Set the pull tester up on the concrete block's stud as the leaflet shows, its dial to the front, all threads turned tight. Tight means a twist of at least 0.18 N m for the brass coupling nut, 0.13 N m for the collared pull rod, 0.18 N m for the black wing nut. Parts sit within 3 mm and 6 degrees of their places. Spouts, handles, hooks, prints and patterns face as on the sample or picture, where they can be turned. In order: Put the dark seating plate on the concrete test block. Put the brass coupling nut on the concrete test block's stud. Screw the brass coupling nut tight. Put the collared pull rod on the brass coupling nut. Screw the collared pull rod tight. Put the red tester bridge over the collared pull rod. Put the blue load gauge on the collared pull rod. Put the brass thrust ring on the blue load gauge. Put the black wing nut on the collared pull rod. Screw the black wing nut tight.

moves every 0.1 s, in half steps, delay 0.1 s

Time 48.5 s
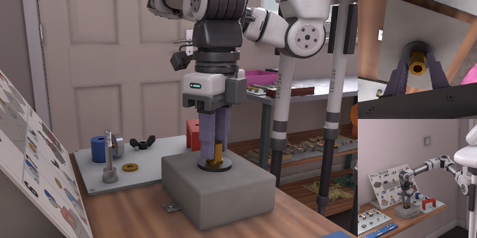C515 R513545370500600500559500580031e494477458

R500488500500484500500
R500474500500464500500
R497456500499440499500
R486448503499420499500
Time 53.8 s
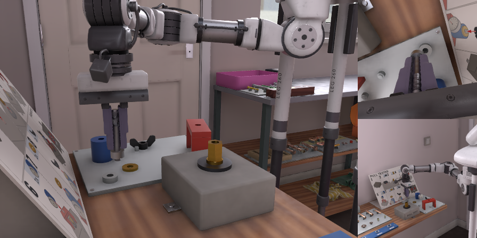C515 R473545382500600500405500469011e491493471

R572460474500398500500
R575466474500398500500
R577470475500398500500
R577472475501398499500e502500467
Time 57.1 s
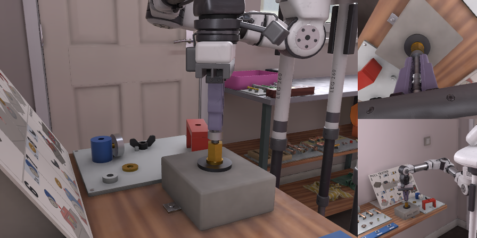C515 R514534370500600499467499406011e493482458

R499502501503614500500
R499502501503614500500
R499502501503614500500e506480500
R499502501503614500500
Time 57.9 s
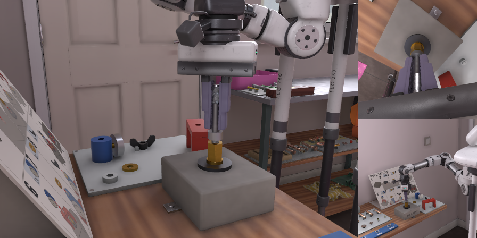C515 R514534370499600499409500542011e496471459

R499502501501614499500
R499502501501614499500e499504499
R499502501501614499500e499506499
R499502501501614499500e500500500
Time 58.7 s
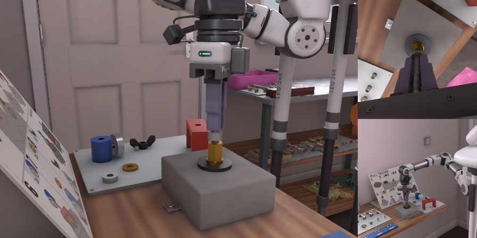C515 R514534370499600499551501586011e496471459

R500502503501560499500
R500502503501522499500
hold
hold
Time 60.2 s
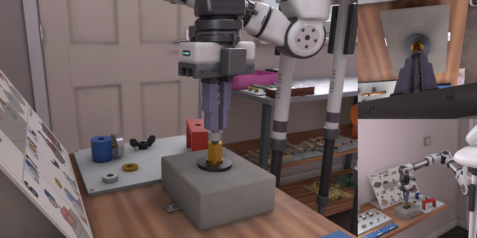C515 R514534369499600500584501554011e497468458

hold
R500500500500490500500
R500502500501458499500
R499502501500426497500
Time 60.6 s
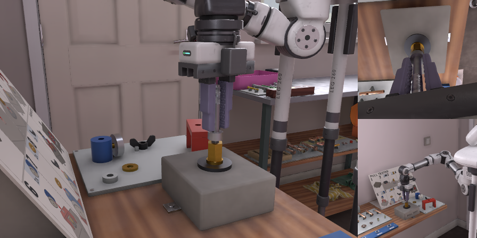C515 R514534370499600500581501559019e497468458

R500502500499404499500
R500500500500392500500
R501500499500386500500
R500500500500386500500
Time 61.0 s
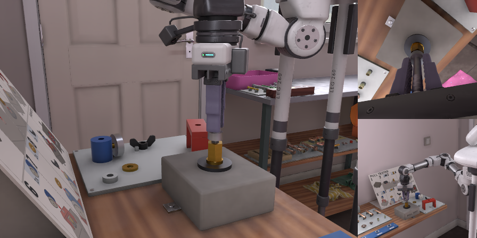C515 R514534370500600500522500597019e495473458

R500500500499386499500
R500500500499386499500
R500500500500386500500
R500500500499386501500e493532499
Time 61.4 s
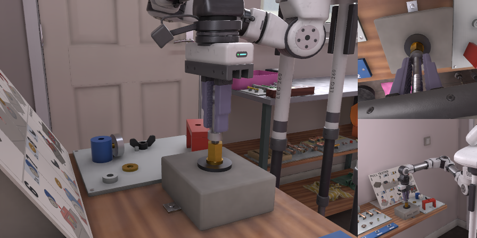C515 R514534370500600500443500582019e494479458

R501500499499386499500
R500500500499386499500
R500500500500386500500
R500500500500386500500
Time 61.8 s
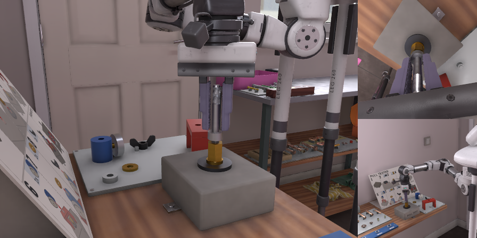C515 R514534370500600500401500513019e492485458

R500500500500386500500
R500500500500386500500
R500500500499386499500
R500500500499386499500
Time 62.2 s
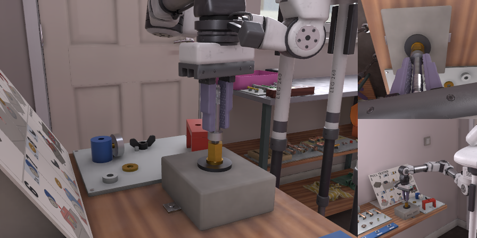C515 R514534370500600500424500435019e492488457

R499500499500386500500
R500500500500384500500
R500500500500386500500e501486501
R500500500500386500500
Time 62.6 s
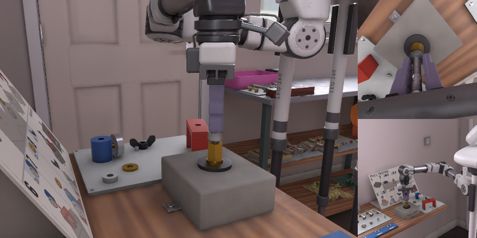C515 R514534370500600500497500400019e492491456

R500500500500386500500
R500500500499388499500
R500500500499398499500
R500500500500414500500
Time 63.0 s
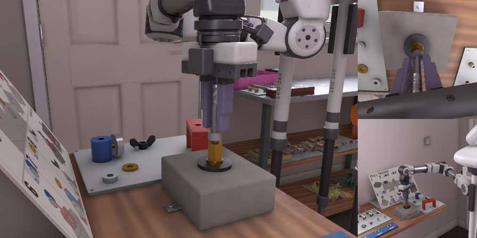C515 R514534370500600500571500430019e492491456

R500500500500450500500
R500500500500482500500
hold
hold
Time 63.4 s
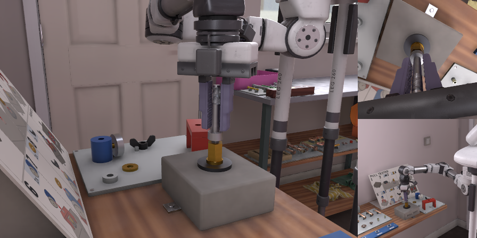C515 R514534370500600500589500455019e491492456

R500500500500502500488
hold
hold
hold
hold
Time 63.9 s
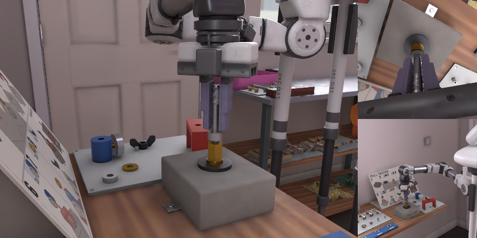C515 R514534370500600500589500454011e491492456

hold
R500500500500508500500
R500500500500538500500
R500500500500572500500
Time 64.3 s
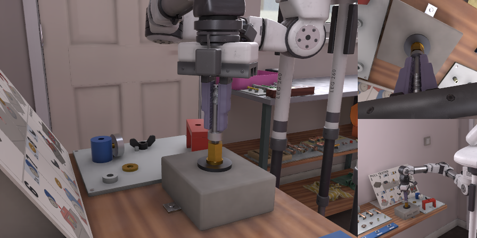C515 R514534370500600500586500450011e491492456

R500500500500598500500
R500500500500608500500
R500500500500612500500
R500500500501614501500
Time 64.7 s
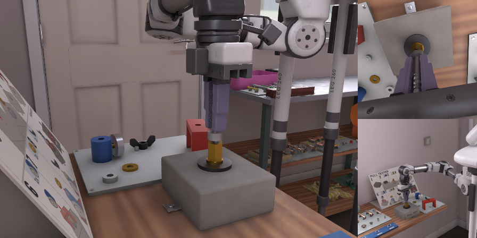C515 R514534370500600500533500405011e492489457

R500500500501616501500
R500500500500614500500
R500500500503614500500e503484500
R500500500503614500500
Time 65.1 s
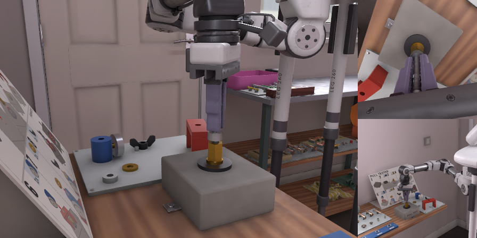C515 R514534370500600499452499412011e492485458

R500500500503614500500
R500500500503614500500
R500500500503616500500
R500502500503614500500
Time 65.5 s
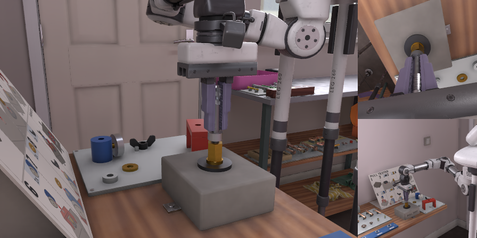C515 R514534370500600499403500477011e493481458

R500502500503614500500e506478500
R500502500501614499500
R500502500501614499500
R500502500501614499500
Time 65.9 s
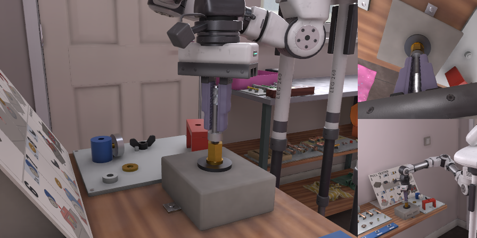C515 R514534370500600499418500557011e494476459

R500502500501614499500e507478499
R500502500501614499500e499504499
R500502500501614499500
R500502500501616499500e500500500
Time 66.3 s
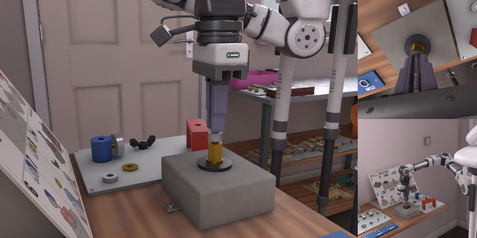C515 R514534370499600499487501599011e496472459

R500502500501616499500e496512499
R500502500501612499500
R499502501501602499500
R499502501501584499500
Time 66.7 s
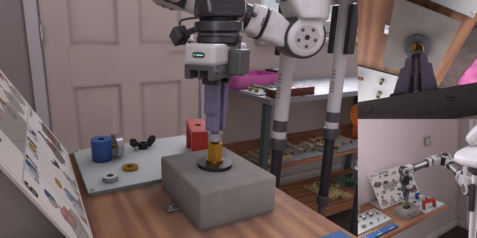C515 R514534369499600500564501577011e496471458

R499502501501550499500
hold
hold
R499502501501500499510
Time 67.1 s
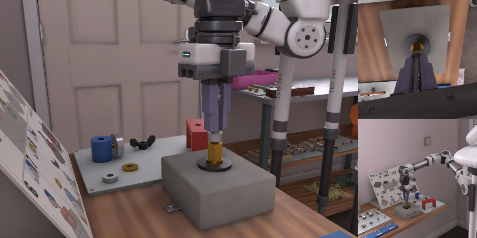C515 R514534369499600500584501554011e497468458

R499502501501500499508e496510501
hold
hold
R500500500
R501498499499476499500
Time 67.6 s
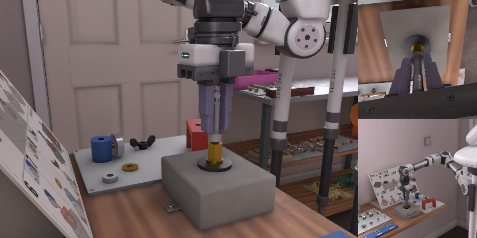C515 R513535370500600500584500554021e497469459

R501498499499442499500
R500500500500412500500
R500502500500396500500
R500500500500388500500
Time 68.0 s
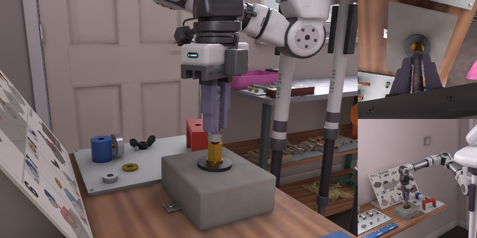C515 R514535370500600500559500581019e496472459

R500500500500386500500
R501500499499386499500
R501500499499386499500
R500500500500386500500
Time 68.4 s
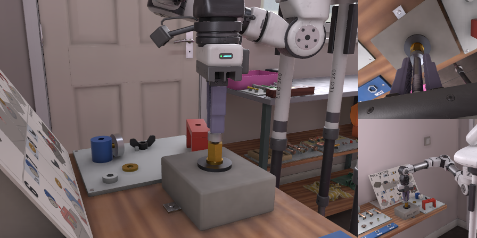C515 R514535370500600500481500598019e494477458

R500500500500386500500e493530499
R500500500499386499500
R500500500499386499500
R500500500500386500500
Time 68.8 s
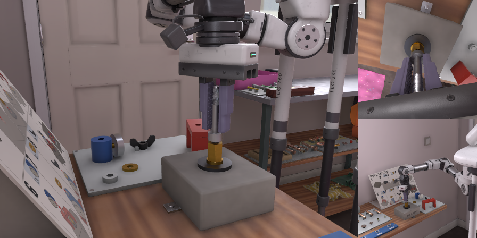C515 R514535370500600500415500552019e493483458

R500500500499386501500
R500500500499386499500
R500500500499386499500
R500500500500384500500
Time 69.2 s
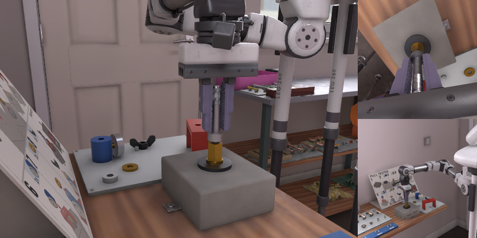C515 R514535370500600500404500472019e492487457

R500500500500384500500
R500500500500386500500
R500500500500386500500
R500500500500386500500e500496503
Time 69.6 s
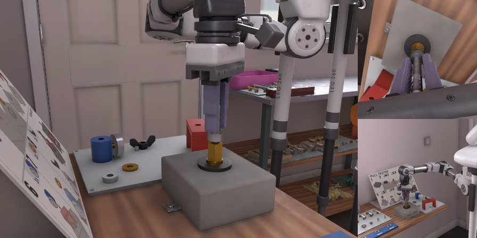C515 R514535370500600500457500410019e492490457

R500500500499386499500e501490501
R500500500499386499500
R500500500500386500500
R500500500500392500500
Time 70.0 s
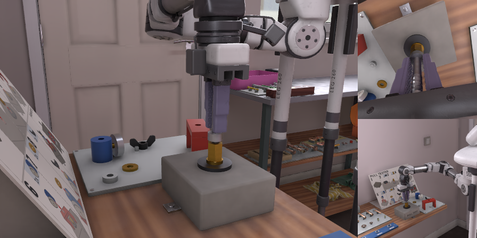C515 R514535370500600500538500408019e492490457

R500500500500404500500
R500500500500432500500
R500500500500468500500
hold
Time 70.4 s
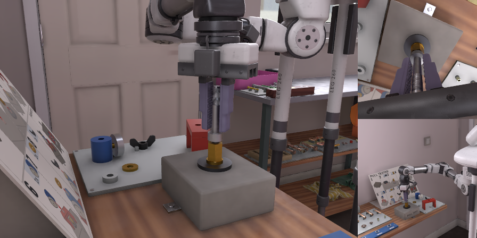C515 R514535370500600500587500451019e491492456

hold
R500500500500502500488
hold
R500500500500500500500
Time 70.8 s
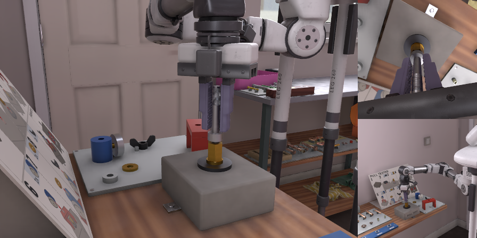C515 R514535370500600500589500454019e491492456

hold
hold
hold
R500500500500508500500
R500500500500540500500
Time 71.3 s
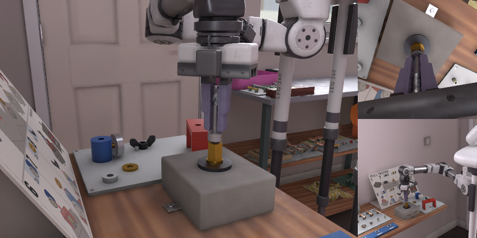C515 R514535370500600500589500454011e491492456

R500500500500572500500
R500500500500596500500
R500500500500608500500
R500500500500614500500
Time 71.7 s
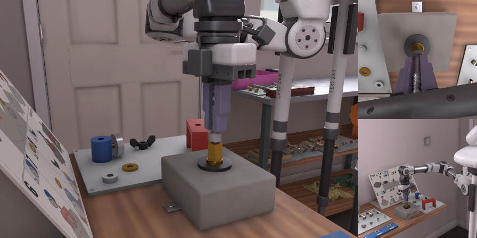C515 R514535370500600500551500414011e492490457

R500500500501614501500
R500500500501614501500
R500500500501614501500e501488501
R500500500501614501500
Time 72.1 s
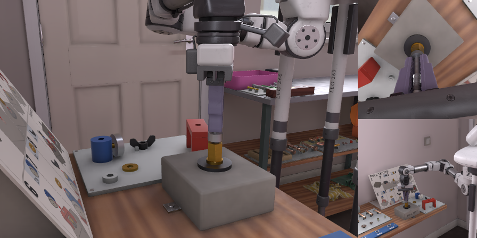C515 R514535370500600499471499404011e492486457

R500500500503614500500
R500500500503616500500
R500500500503616500500
R500500500503614500500
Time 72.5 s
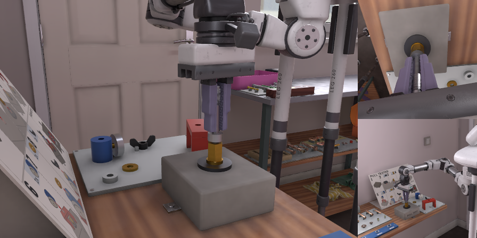C515 R514535370500600499409499458011e493483458

R500500500503614500500
R500502500503614500500
R500502500503614500500
R500502500501614499500
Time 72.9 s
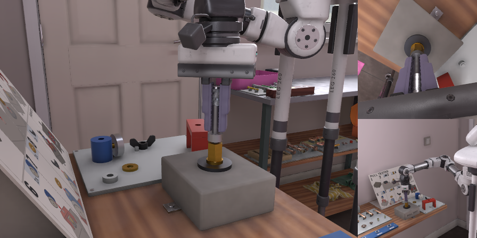C515 R514535370499600499408500539011e494477459

R500502500501614499500e507478499
R500502500501614499500
R500502500501614499500e501496499
R500502500501614499500e499506499
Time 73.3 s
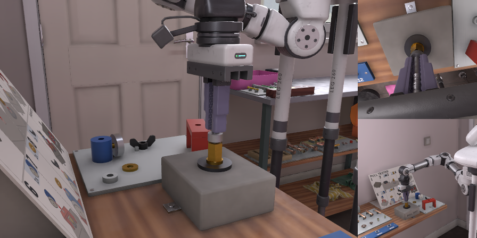C515 R514535369499600499467501594011e496471459

R500502500501614499500
R500502500501614499500e500500500
R500502500501612499500e496510501
R500502500501604499500
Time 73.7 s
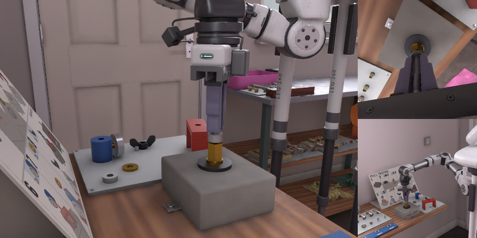C515 R514535370499600500547501588011e496471459

R500502500501586499500
R500502500501550499500
hold
hold
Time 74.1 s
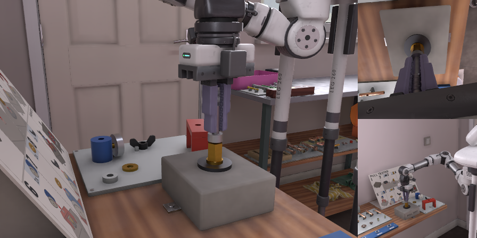C515 R514535370499600500584501554011e497469458

R500502500501500499510
R500502500501500499508
hold
hold
hold
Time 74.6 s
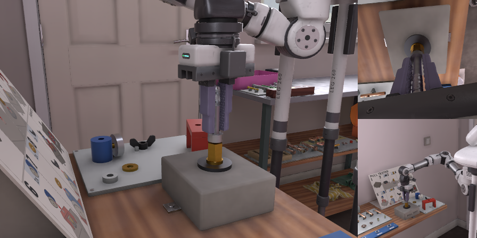C515 R514535370500600500584500554019e497469458

R500498500499476499500
R500498500499442499500
R500500500500412500500
R500500500500396500500
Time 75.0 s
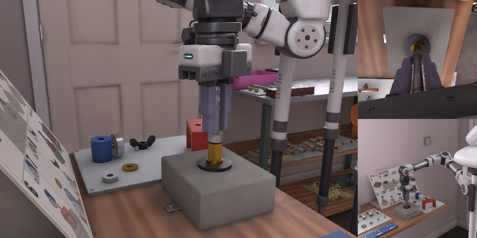C515 R514535370500600500572500569019e496471459

R500500500500388500500e489534500
R500500500499386499500
R500500500499386499500
R500500500499386501500
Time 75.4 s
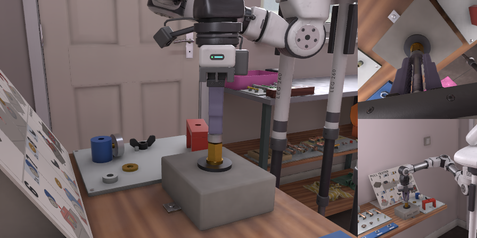C515 R514535370500600500502500600019e494477458

R500500500499386501500
R501500499500386500500
R500500500500386500500
R500500500499386499500
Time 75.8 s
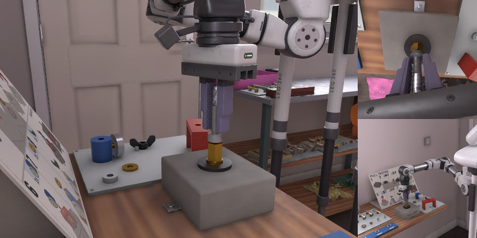C515 R514535370500600500427500569019e493482458

R500500500499386499500
R500500500500386500500e496528496
R500500500500386500500
R500500500500386500500
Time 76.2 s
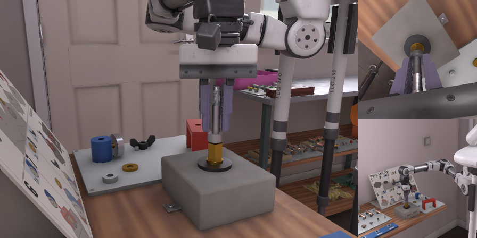C515 R514535370500600500400500492019e492487457

R499500499500386500500
R500500500500386500500
R500500500500386500500
R500500500499384499500
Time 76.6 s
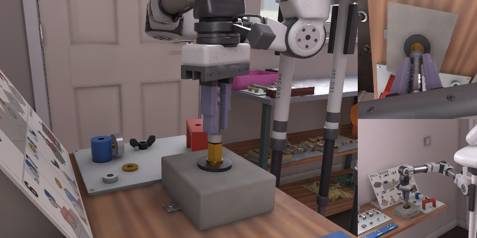C515 R514535370500600500439500421019e492490456

R500500500499384499500e501490501
R500500500500386500500
R500500500500386500500
R500500500500386500500
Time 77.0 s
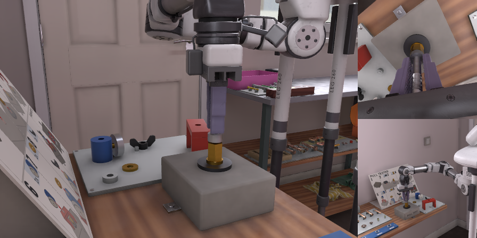C515 R514535370500600500518500402019e492490457

R500500500500394500500
R500500500500404500500
R500500500500432500500
R500500500500468500500
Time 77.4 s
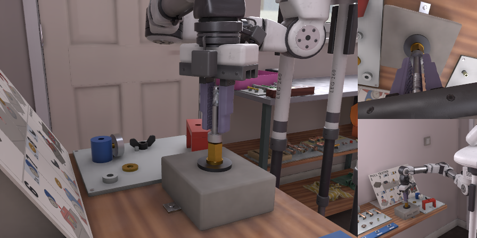C515 R514535370500600500582500442019e491493456

hold
hold
R500500500500500500488
hold
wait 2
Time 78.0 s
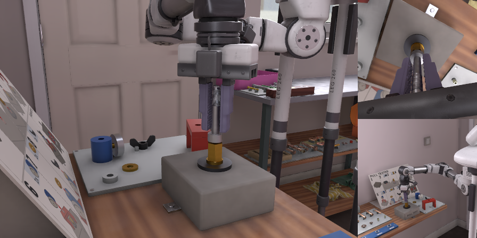C515 R514535370500600500589500455019e491493456

hold
hold
R500500500500508500500
R500500500500540500500
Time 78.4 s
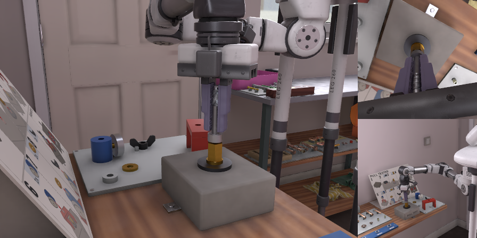C515 R514535370500600500589500455011e491493456

R500500500500574500500
R500500500500596500500
R500500500500608500500
R500502500500614500500
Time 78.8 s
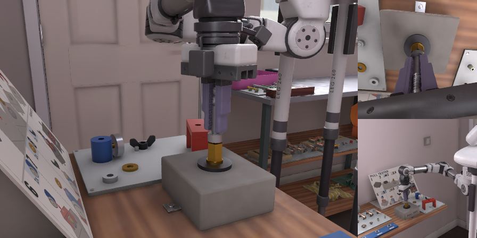C515 R514535370500600500560500420011e492491457

R500502500500614500500
R500502500500614500500
R500502500501614501500
R500502500501614501500
